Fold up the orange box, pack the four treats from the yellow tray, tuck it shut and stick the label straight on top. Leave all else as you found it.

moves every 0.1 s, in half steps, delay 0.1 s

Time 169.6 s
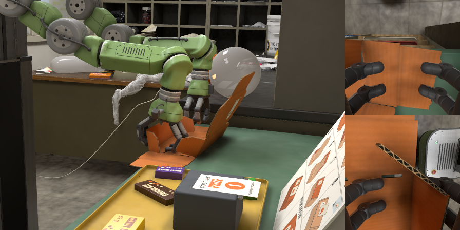C512 R494591550484598508408482535048t518468630i518533631m482532630r482468631e429513553 L524586608495599488535513593048t519532631i518468631m482468631r482532631e454517638

Rt501500502r500496503
Ri500497499m500498500
hold
Rt500500502i500496500r500496503
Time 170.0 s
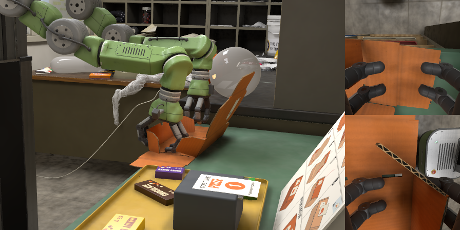C512 R494591550484598508408482534048t519469630i518532630m482532630r482468631e429513553 L524586608496599488535512593048t519532631i518468631m482468631r482532631e454517638

L501500498
hold
Rm500499500
hold
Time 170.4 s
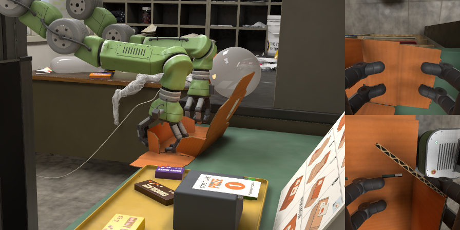C512 R494591550483598508408482534047t519469630i518532631m482531630r482468631e429513553 L525586607496599488535512593048t519532631i518468631m482468631r482532631e454517638

Rt499501502
Ri500497499 L508500497497514496500
L527502491492542489500
L540504486487560485500
L544504484487564485500
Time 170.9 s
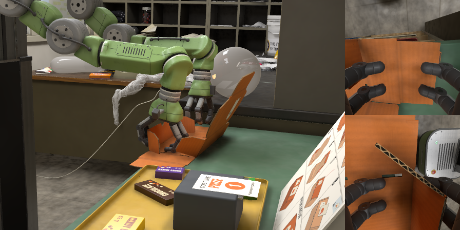C512 R494591550483598508408482534045t518470630i518531631m482531631r482468631e429513553 L527586607497599486548513587048t519532631i518468631m482468631r482532631e456516638

Rt500499502 L544502484488564483500
Rm500499500 L543502485486564482500
Rm500499500r500496503 L543504485486564482500
Rm500501500 L545502486486564482500
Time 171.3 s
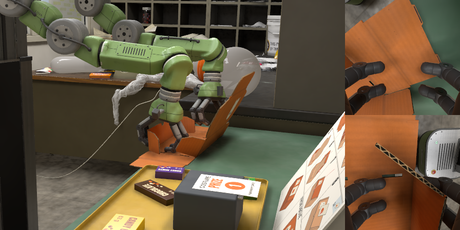C512 R494591550483598508408482534045t518470631i518532631m482531631r482468631e429513553 L537587603500597477585513551048t519532631i518468631m482468631r482532631e464512637

Rt501498502i500498499m500501500 L536500482487558485500
L522500473491546487500
L502498470495528493500
L479492470
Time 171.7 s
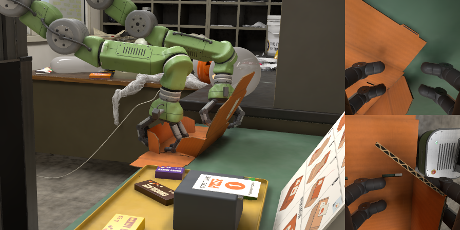C512 R494591550483598508408482534045t519470631i518532630m482532631r482468631e429513553 L545587598498595469599505510048t519532631i518468631m482468631r482532631e475503635

Rt500497502 L469486478497492510500
L470486488497478523500
Rr500497502 L478486494497470530500
Ri500498500 L480490499498468532500
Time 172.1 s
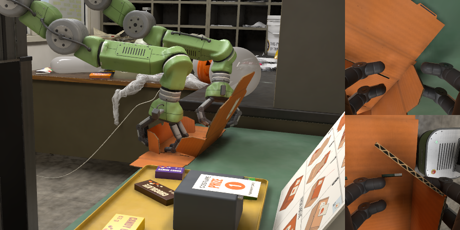C512 R494591550484598508408482534046t519470630i518532630m482532631r482468631e429513553 L540585593492594466598513513048t519532631i518468631m482468631r482532631e473504634

L479488497501466530500r500499500
Rt500497502 L478488494506464525500
L478490491509462522500
Rt499496502 L478490489510462521500r500498499
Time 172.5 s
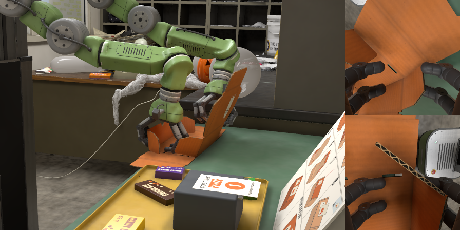C512 R494591550483598508408482534046t519470630i518532630m482532631r482468630e429513553 L536583593482591464586532538048t519532631i518468631m482468631r482533631e476500634

Rr500497503 L479492488512460517500
L479494483514460513500
L478496482518460509500
L480498481522462504500r500498500
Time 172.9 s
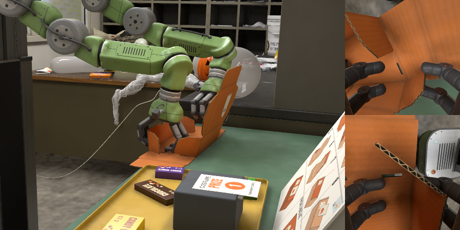C512 R494591550483598508408482534046t518470630i518532630m482532631r482468630e429513553 L531581590481592466566538565048t519532631i518468631m482468631r482532630e472502633

L479502479526466497500
Rt500497502 L480504477529470490500
L477504473534476485500
L473506469537482485500r500499500
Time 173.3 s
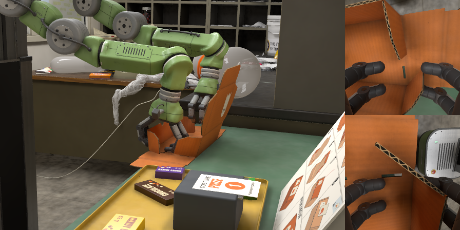C512 R494591550483598508408482534046t518470630i518532630m482532631r482468630e429513553 L527582586490598481546522586048t519532631i518468631m482468631r482531630e464506628

Rt501497502 L477506473529488487500
L489502486514494494500
Rr500498503
hold
